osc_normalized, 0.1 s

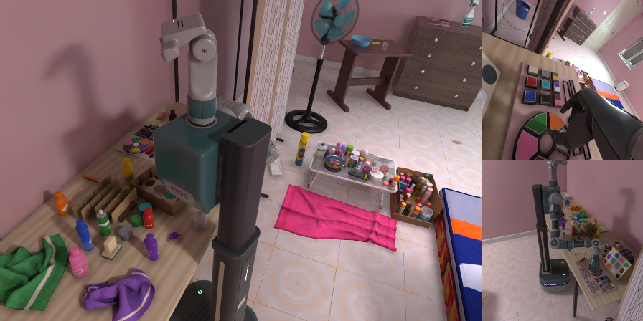R 331 -591 38, 0 1 -100, -27 -96 -1, 23, tips 15 20 125, 15 73 126, 6 43 74, -10 40 66, -21 39 59. Base. Camera -438 600 988, 40 -68 -61, -82 -56 9

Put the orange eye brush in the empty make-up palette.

[-0.003, -0.002, 0.040, 0.000, 0.000, 0.000, 0.63, 0.001, 0.030, 0.000, 0.000, -0.038, 0.000, 0.000, 0.000, 0.000, 0.000, 0.000, 0.000, 0.000, 0.000, 0.000, 0.000, 0.000, 0.000]
